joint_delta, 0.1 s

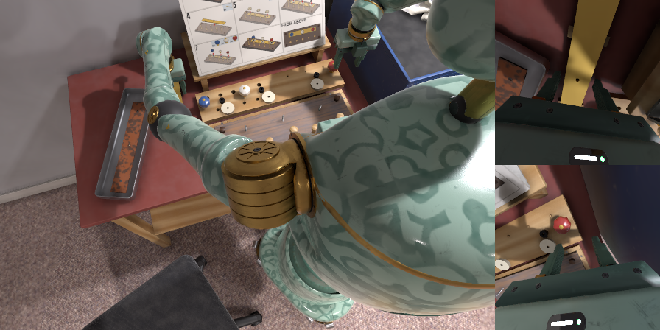R joints 102 21 -129 87 -97 63 -130, 497 -140 91, 1 0 -100, -10 -99 0, 54. L joints 57 30 -40 42 78 -99 31, 569 409 24, 0 1 -100, 2 -100 -1, 61. Torso joints 368. Base. Camera -84 284 865, 38 -6 -92, -22 -98 -3

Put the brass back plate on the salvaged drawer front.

L502497499493498503496460 B500500500
